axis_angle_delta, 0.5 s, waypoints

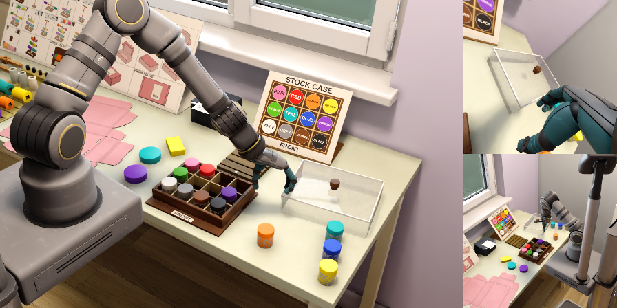R 474 -210 99, -2 0 -100, 59 -81 -1, 60, tips 13 3 105, 18 75 105, 3 75 105. Base. Camera -359 -742 894, 64 50 -58, 63 -78 2

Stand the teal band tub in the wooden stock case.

position: 3.4 -15.6 -2.2; rotation: -0.03 -0.23 -0.97 5.8; gripper: 6.0; thumb: -0.1 0.0 0.0; index: 0.0 -0.1 0.0; middle: 0.0 0.0 0.0
base: 0.0 0.0 0.0
